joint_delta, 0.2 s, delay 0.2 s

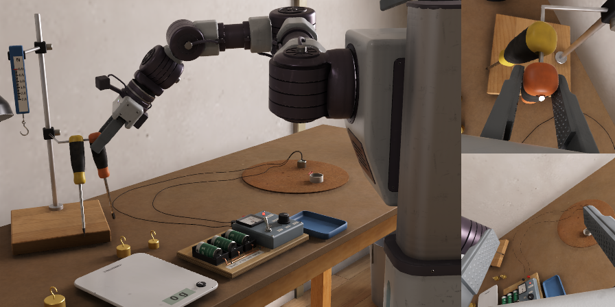R joints 109 50 -54 139 -68 -9 -13, 472 -62 456, 67 66 -34, 56 -75 -35, 104. L joints 98 -10 92 109 44 2 -95, 408 606 191, -6 67 -74, 99 12 4, 32. Torso joints 627. Camera -985 356 573, 96 -3 -28, -4 -100 -2

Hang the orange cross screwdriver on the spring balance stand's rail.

R500500500500500500501500 L458471492510457489533468
